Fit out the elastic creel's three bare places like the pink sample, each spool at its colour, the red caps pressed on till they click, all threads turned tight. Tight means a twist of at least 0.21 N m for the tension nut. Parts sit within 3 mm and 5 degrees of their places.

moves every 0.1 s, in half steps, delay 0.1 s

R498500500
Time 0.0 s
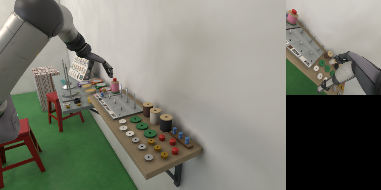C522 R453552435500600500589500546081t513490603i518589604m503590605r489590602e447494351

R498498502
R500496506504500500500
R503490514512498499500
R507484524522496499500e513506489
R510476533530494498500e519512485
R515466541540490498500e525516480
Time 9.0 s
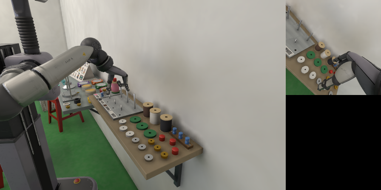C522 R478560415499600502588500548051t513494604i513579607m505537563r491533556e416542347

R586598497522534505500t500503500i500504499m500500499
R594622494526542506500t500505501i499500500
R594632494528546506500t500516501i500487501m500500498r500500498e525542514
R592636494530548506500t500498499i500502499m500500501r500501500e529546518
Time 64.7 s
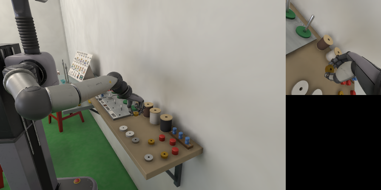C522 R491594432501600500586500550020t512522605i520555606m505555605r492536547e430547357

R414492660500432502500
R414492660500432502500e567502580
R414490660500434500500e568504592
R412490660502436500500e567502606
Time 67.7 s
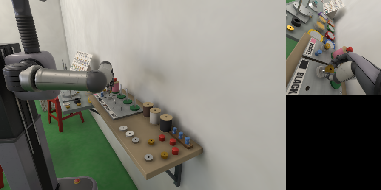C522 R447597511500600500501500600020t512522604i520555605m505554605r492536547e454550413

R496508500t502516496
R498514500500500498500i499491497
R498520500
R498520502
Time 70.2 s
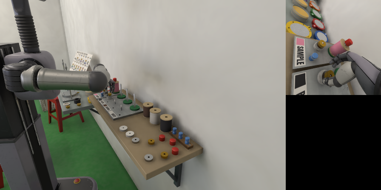C522 R446602516500600499539501592043t511507604i520562605m505562605r492534550e453552422

R523500521t502513499r500500504e497508514
R531498512t498514499
R532500498t495512499
R531500486t493508499
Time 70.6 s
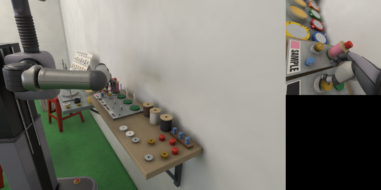C522 R448602520500600500539500592034t520516604i520562605m505562605r492534555e453553424

R522502475t492503500
R510502469t492498501
R496502470t493494501
R486502473t494490502
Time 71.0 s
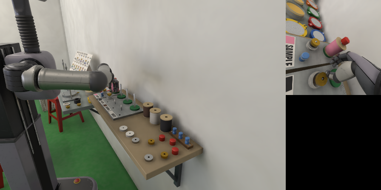C522 R452602517500600500539500592021t513528602i520562605m505562605r492534555e454553420

R475502482t497487502
R469500490t501484502
R466500502t504485502
R467500514t507488501
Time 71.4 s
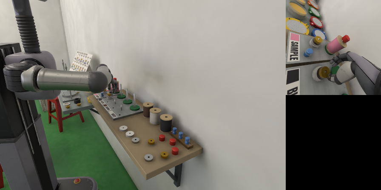C522 R450602513500600500539500592032t504518603i520562605m505562605r492534555e454552418

R475500524t510494501
R486500531t510500501e496508526
R500500530t509505501
R510498527t507508501
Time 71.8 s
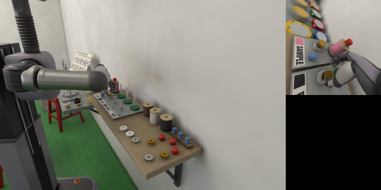C522 R446602516500600500539500592045t512504604i520562605m505562605r492534555e453553422

R521498519t504511500
R527498510t500513500
R530500498t498514499
R529500488t494512499
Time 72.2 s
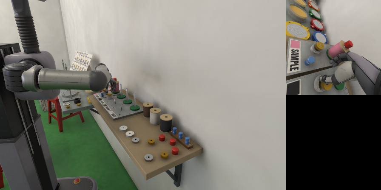C522 R448602519500600500539500592039t522511605i520562605m505562605r492534555e453553423

R525500476t491509499
R516502471t489502500
R502502468t488496501
R490504471t489490501
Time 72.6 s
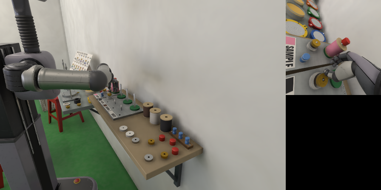C522 R451602518500600500539500592021t520528602i520562605m505562605r492534555e453552421

R477504477t491486502e501508484
R469504486t495482503
R464502500t500480503
R467500512t503483502
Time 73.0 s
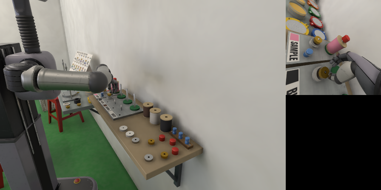C522 R450602514500600500539500592025t504525602i520562605m505562605r492534555e454553418

R475500524t507489501
R486498531t510496501
R500498530t511501501
R510498527t511507501
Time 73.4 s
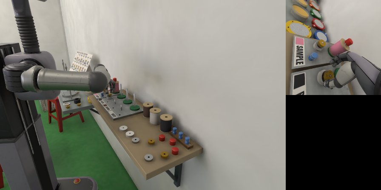C522 R446602516500600500539501592047t507502604i520562605m505562605r492534555e453553422

R521500521t508512501
R527500512t504515500
R530500500t500517500
R531500488t495516499e503504480
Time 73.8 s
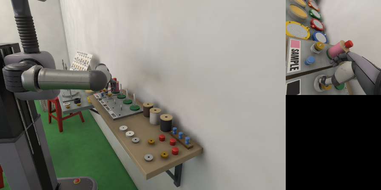C522 R448602519500600500539501592045t521505605i520562605m505562605r492534555e453553424

R534500474t492513499e504506470
R534502464t489507499
R524502466t488499500
Rt489493501
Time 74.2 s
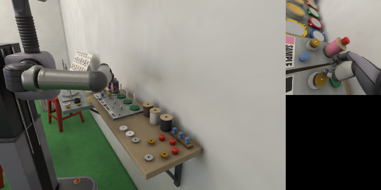C522 R453602516500600500539500592022t519528602i520562605m505562605r492534555e454553419

Rt491491501
Rt498493501
Rt501495501
Rt503496501
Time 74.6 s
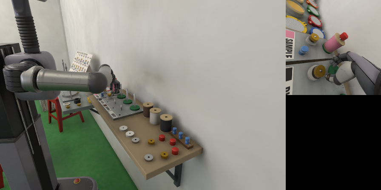C522 R454602514500600500539500592030t510520603i520562605m505562605r492534555e454553418

R490500499
R474500496
R464500494
R460500496
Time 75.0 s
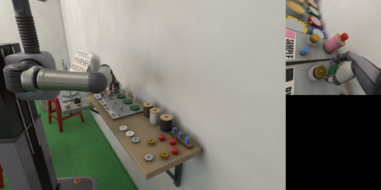C522 R452603514500600500539500592034t511516604i520562605m505562605r492534555e454553418

R462500504
R465498514t506500500
R471498522
R482498529t509505500
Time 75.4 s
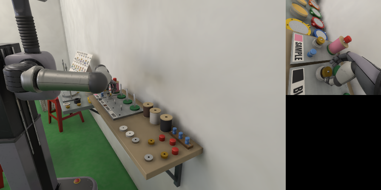C522 R447603514500600500539500592039t508511604i520562605m505562605r492534555e454553419

R496500532t507508500e496506526
R508500532t505510500e495508522
R519500523t502511500
R527500514t499510499
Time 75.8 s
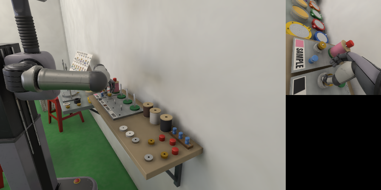C522 R446603518500600500539500592038t517512605i520562605m505562605r492534555e453553422

R530500502t497506499
R527500490t495503499
R523500481t493500500
R516500473t492496501
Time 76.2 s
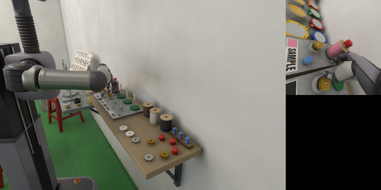C522 R449603519500600500539500592027t520523603i520562605m505562605r492534555e453553423

R504500470t491492501
R494502468t491488502
R480502473t493484502
R471504482t497481503e501506486
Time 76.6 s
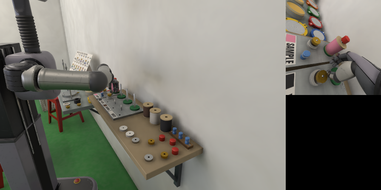C522 R451602515500600500539500592021t509529602i520562605m505562605r492534555e454552419

R466502494t501481502e498512502
R464502508t505485501e497512514
R473498520t508492501
R484500527t507498500
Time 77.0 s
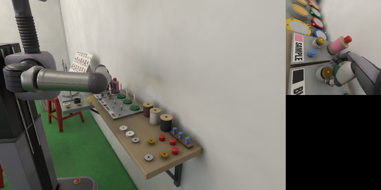C522 R447603514500600500539500592040t506509604i520562605m505562605r492534555e454554418

R498500528t506502500
R508500528t503507500
R517498521t501509500
R525498514t499513500
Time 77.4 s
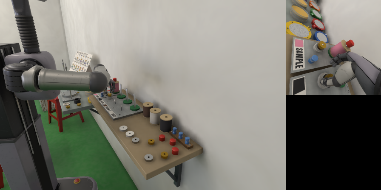C522 R446603518500600500539500592045t515505604i520562605m505562605r492534555e453554423

R530500504t497514500
R532500492t494513499
R529500480t492510499
R522502471t491505499
